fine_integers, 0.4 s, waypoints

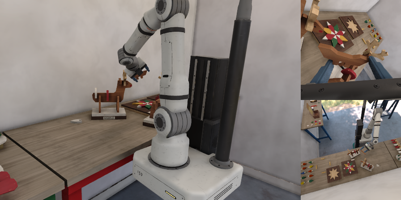R -166 -440 296, -79 -35 -50, -61 39 69, 79. Base. Camera 674 514 490, -67 -70 -26, -73 68 5
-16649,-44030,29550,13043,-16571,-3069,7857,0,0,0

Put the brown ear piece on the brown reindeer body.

-31683,-39747,27707,7470,-17217,-1961,6893,-5,-4,-3
